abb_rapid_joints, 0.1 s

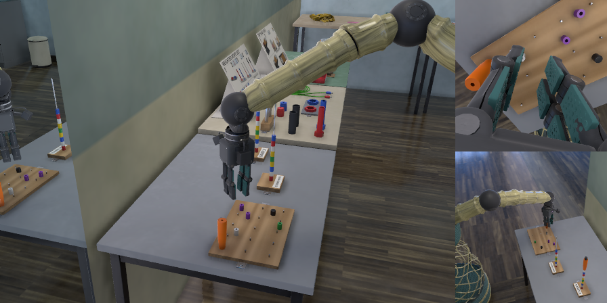R joints 119 4 43 75 -45 -62 77, 856 68 137, -1 0 -100, -50 -86 1, 28. Torso joints 547. Camera 319 962 744, 48 -76 -43, -84 -54 1
MoveAbsJ [118.8,3.6,43.1,74.7,-44.7,-62.4,76.7], vmax, fine, tool0;
g_MoveTo 28.4;
Set_torso [547.5];

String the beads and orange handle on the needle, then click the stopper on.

MoveAbsJ [116.1,2.2,42.1,74.6,-45.7,-59.2,78.0], vmax, fine, tool0;
